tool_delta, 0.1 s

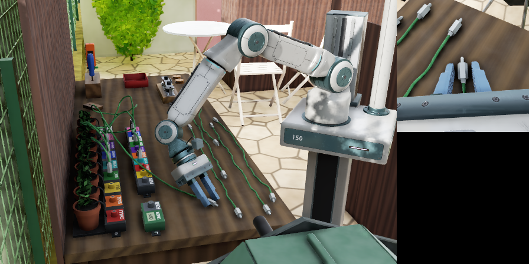R 31 683 1113, 52 71 -47, -67 0 -74, 29. Base. Camera 699, 0 39 92, 100 0 0

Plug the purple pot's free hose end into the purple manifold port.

R499499500500499500471 B500500500
